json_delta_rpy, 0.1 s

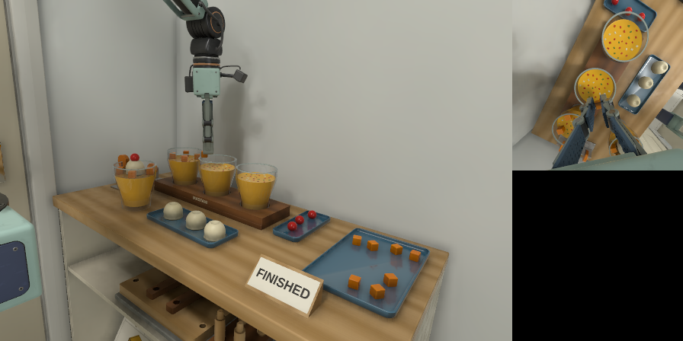R 561 140 151, 3 -3 -100, -70 -71 0, 15. Base. Camera -2 -445 298, 77 59 -25, 62 -78 6

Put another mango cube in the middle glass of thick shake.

{"arm": {"position": {"x": -0.1, "y": 0.7, "z": -6.4}, "grip": 0.09}}
